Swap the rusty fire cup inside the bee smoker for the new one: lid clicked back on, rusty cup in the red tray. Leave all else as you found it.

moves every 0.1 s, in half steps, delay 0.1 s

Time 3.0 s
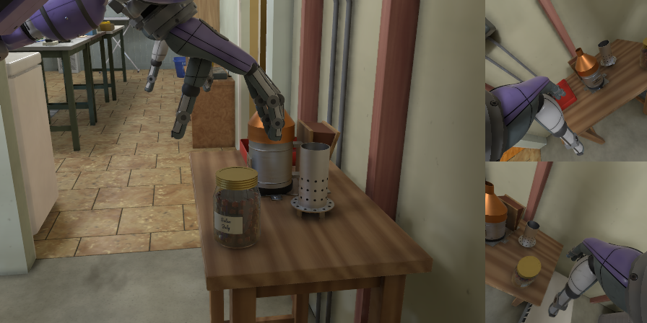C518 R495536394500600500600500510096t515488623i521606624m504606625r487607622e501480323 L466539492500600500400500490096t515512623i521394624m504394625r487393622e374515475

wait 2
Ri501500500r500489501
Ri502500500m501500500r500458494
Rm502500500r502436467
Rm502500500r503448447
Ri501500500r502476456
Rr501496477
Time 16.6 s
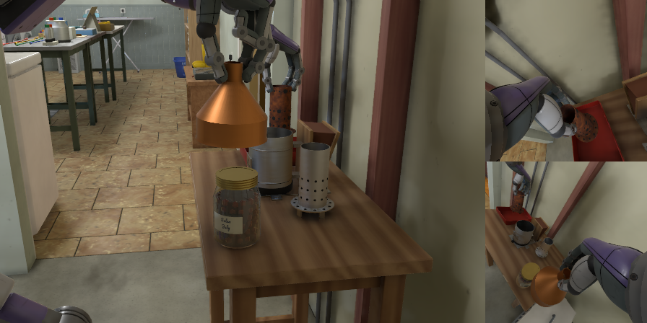C518 R498518394500600500585500553016t515529624i524561625m506559625r490543556e491473306 L521544514500600500408500460042t515482624i521426625m504425625r488431622e426477511

hold
L500500500
L500502500
L500514500
L500528500
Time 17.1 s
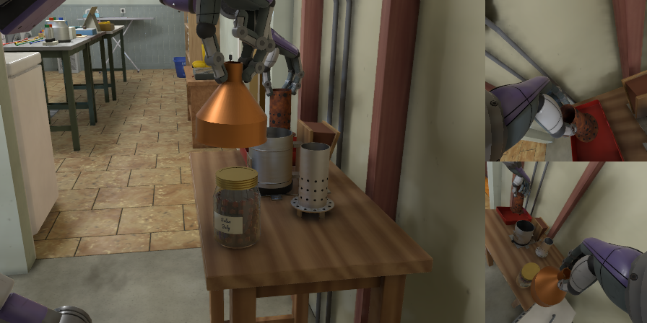C518 R498518394500600500584500553016t515529624i524561625m506559625r490543556e491473306 L521545513500600500408500460042t515482624i521426625m504425625r488431622e426477511

L500536500
L500536500
L500528500500498500500
L500520500
L500510500
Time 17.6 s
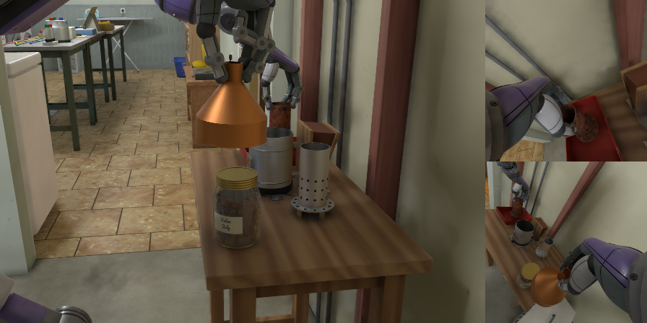C518 R498518394500600500585500553016t515529624i524561625m506559625r490543556e491473306 L521554513500600500409500459042t515482624i521426625m504425625r488431622e429478510

hold
hold
L500502500t500491499i500505499m501504499
L500504500t499500500i500501500m500501500
Lt500501500i500499500m500499500r500499500
Lt500501500i500498500m500498500r500498500
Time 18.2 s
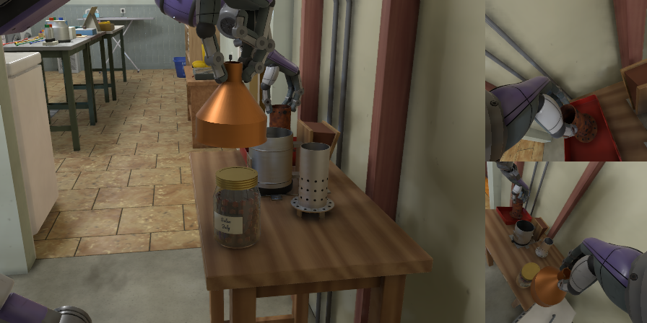C518 R498518394500600500584500553016t515529624i524561625m506559625r490543556e491473306 L521554513500600500409500459044t515484624i521426625m504425625r488431622e429478510

L500500502t500501500i500497500m500497500r500497500
L500494500t500502500i500497500m500497500r500496500
L500478498500502500500t500507500i500492500m500492500r500488500
L501464490500504500500t500508500i500491500m500492500r500487500
L502460470500506500500t500506500r500488500
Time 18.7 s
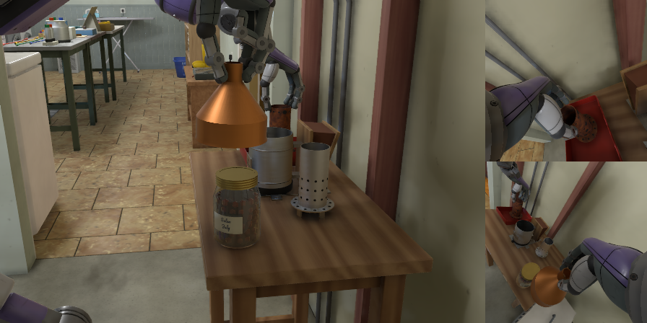C518 R498518394500600500584500553016t515529624i524561625m506559625r490543556e491473306 L521549512500600500408500461060t515491624i521416625m504416625r488418622e428477511

L506466446500508500500
L511476421500510500500
L512486403500514500500e525484492
Rt503516496 L513494397500514500500e535488489
L513498395500514500500
